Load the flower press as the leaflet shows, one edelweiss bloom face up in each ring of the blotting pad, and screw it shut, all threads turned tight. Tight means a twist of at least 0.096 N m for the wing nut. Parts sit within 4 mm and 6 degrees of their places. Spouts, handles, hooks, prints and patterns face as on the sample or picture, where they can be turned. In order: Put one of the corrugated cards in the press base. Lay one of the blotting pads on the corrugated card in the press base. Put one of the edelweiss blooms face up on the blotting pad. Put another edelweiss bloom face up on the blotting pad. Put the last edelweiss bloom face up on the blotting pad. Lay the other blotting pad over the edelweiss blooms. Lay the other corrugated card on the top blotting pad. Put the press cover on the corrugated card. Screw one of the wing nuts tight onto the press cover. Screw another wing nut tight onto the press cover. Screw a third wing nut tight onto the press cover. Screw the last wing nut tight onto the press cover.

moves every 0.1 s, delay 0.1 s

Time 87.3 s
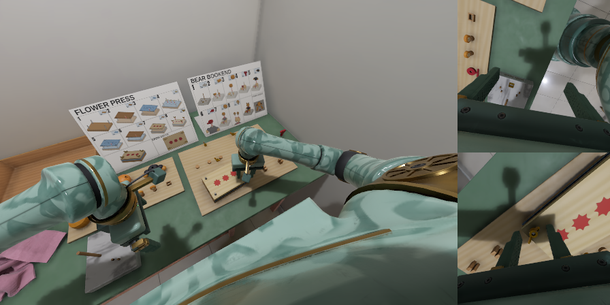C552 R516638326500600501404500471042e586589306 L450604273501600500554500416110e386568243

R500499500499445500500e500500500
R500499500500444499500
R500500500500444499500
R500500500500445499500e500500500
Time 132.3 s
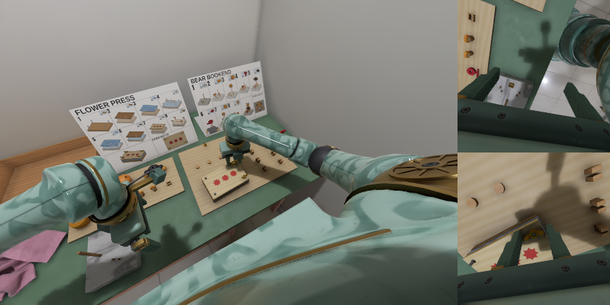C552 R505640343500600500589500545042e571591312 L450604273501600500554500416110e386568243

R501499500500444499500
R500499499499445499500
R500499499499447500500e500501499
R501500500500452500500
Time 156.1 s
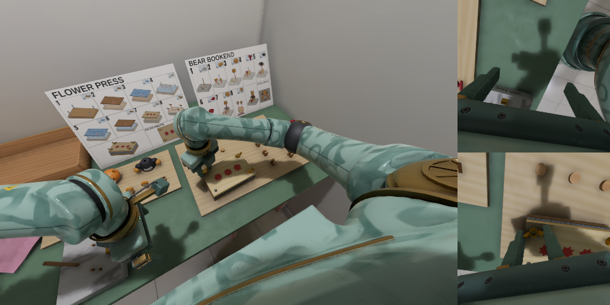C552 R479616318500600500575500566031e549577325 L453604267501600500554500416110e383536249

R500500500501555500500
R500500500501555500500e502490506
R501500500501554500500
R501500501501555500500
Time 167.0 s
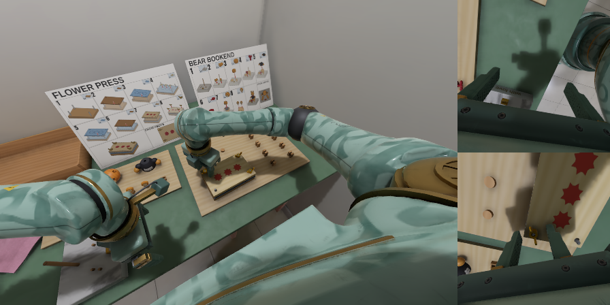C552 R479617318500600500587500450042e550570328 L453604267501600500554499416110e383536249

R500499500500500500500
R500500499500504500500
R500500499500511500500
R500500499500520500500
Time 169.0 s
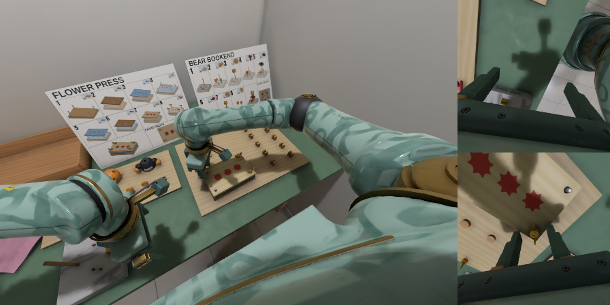C552 R479617318500600500492500400042e550563331 L453604267501600500554499416110e383536249

R500500500500455500500e501511496
R500499500500448500500
R500499500500446500500
R500500499500445500500e500511495
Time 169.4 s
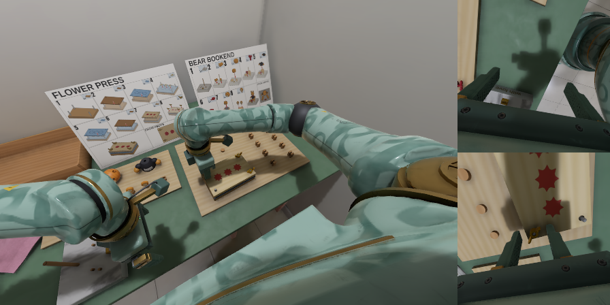C552 R478617319500600500562500421042e550567329 L453604267501600500554499416110e383536249

R500500499500445499500
R501500500500445499500
R500500500500445500500e500512494
R500500499500445500500
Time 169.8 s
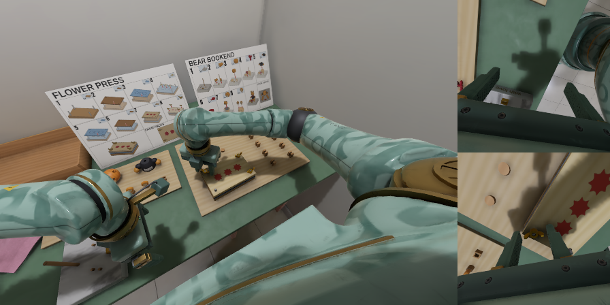C552 R479617319500600500600500493042e550572327 L453604267501600500554499416110e383536249

R500499499500445500500
R500499500500447500500e499512494
R501500500500459500500
R501500500500472500500
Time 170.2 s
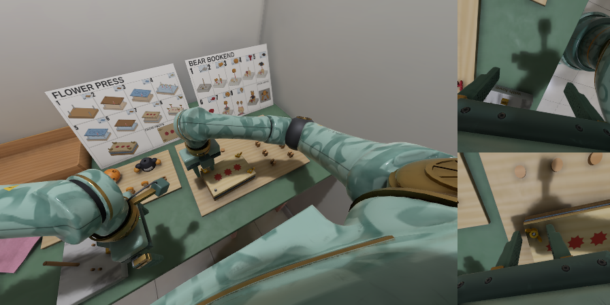C552 R479617319500600500578500563042e550576325 L453604267501600500554499416110e383535249

R500500499500485500500
hold
hold
hold
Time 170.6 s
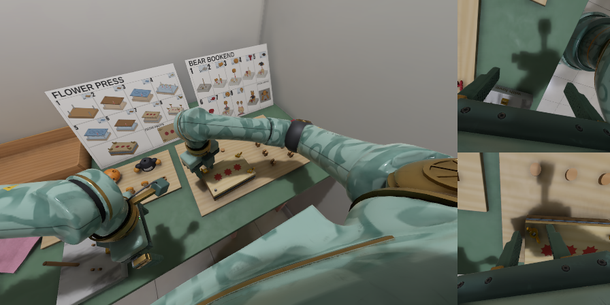C552 R479617318500600500569500573042e549577324 L453604267501600500554499416110e383535249

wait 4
R501500500500500500467
hold
hold
hold
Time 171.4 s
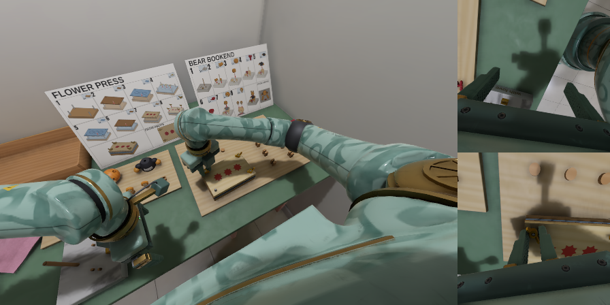C552 R479617318500600500569500573012e550577324 L453604267501600500554499416110e383535249

R500500499500504500494
R500500499500512500494
R500501499500521500494
R500501499501529500500e501497501
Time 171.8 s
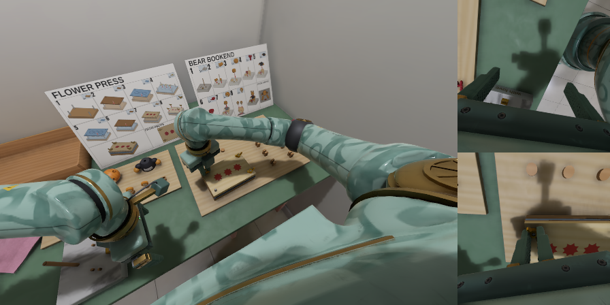C552 R479617318500600500577500563012e550576325 L453604267501600500554499416110e383535249

R500501499501536500500
R500501500500543500500
R500501500500546500500
R500501500501547500500e501494504
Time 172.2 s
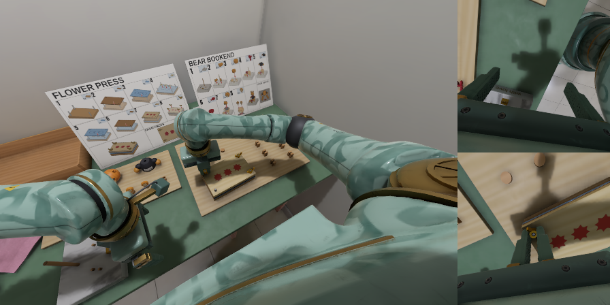C552 R479617319500600499599500511012e550572327 L453604267501600500554499416110e383536249

R500502500501548500500
R501502500501548500500
R501502500501547500500
R501502500501547500500e501494503
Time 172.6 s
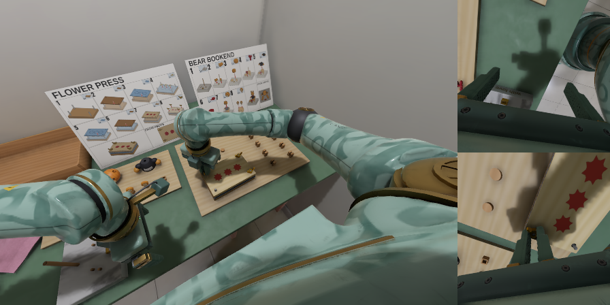C552 R479617319500600500582500443012e550568329 L453604267501600500554499416110e383536249

R501502500501544500500
R501502500501537500500
R501502500501530500500
R501502499501523500500
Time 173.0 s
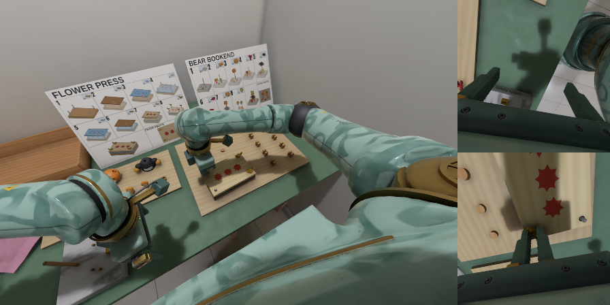C552 R479617319500600499535500406012e550566330 L453604267501600500554499416110e383536249

R501502499501518500500
R501502499501513500500
R501502499501509500500
R501502499501505499500
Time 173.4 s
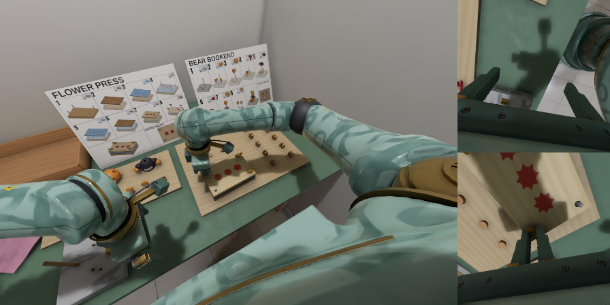C552 R479617318500600500511500401012e551564331 L453604267501600500554499416110e383535249

R500500500500500500500
hold
hold
hold
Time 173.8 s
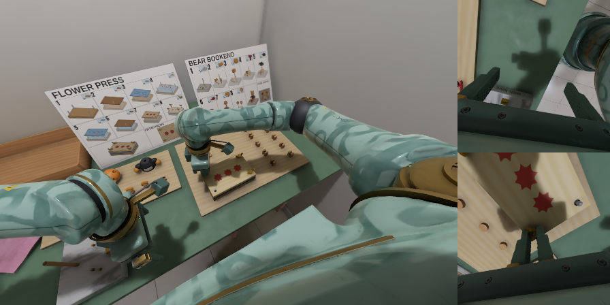C552 R479617318500600499510499400012e550564331 L453604267501600500554499416110e383535249

hold
R500500500501499500514
hold
R500499499500500500500
R500492501500504500500
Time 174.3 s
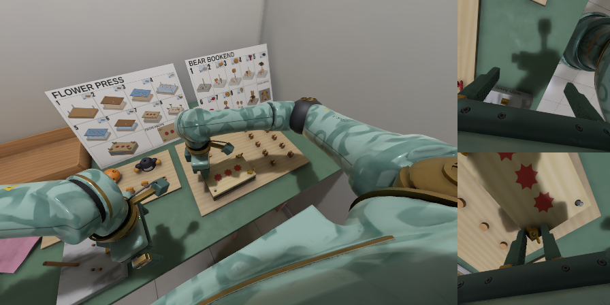C552 R479617318500600500510500401026e550564331 L453604267501600500554499416110e383535249

R500482504500509500500
R498481518500516500500
R496487536500522500500
R495493548500525500500
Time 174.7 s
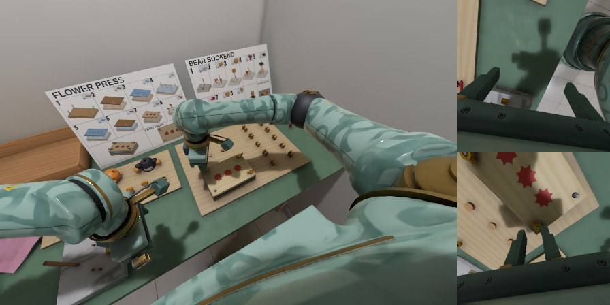C552 R478611324500600500492500400026e550558333 L453604267501600500554500416110e383535249

R494497551501525500500
R494499552501524500500
R494499552501524500500
R494499552501524501500
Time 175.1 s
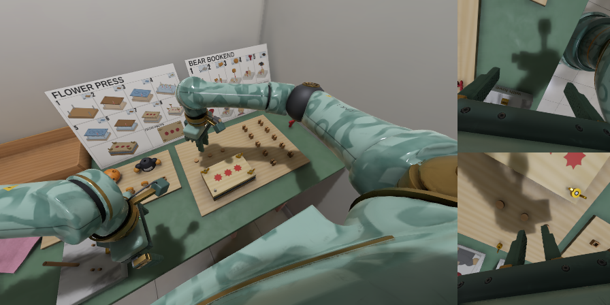C552 R475610347500600500456500410026e545555333 L453604267501600500554500416110e383535249

R495500551501523501500
R495508546501525500500
R495519540501527500500
R497525525501522500500
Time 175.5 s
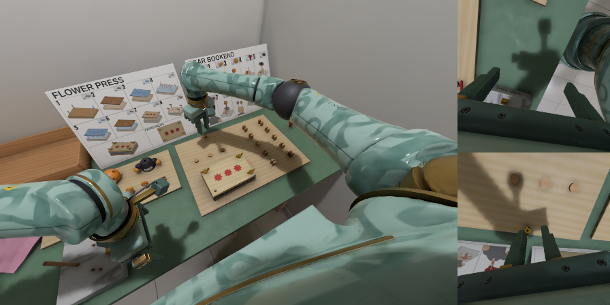C552 R473613368500600499426500433026e533554331 L453604267501600500554500416110e383535249

R499525510501515500500
R500517502502508500500
R500506499502503501500
hold
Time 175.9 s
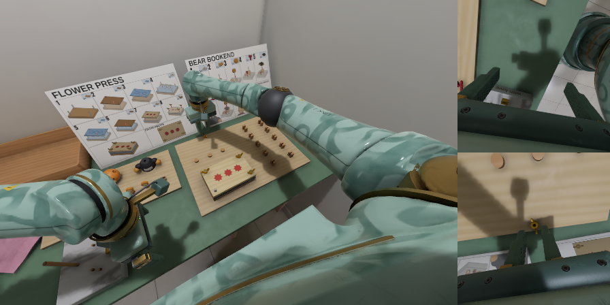C552 R472621372500600500414500449026e530557329 L453604267501600500554499416110e383535249

R501500500500500500500
hold
hold
R500502498500495500500
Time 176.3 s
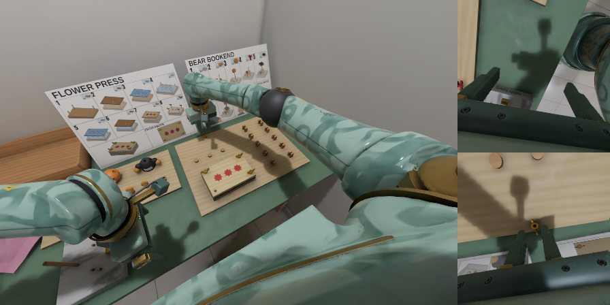C552 R472621372500600500414500449026e530557329 L453604267501600500554499416110e383535249

R499505498500491500500
R499509498500491500500
R500511498500493500500
R500511499
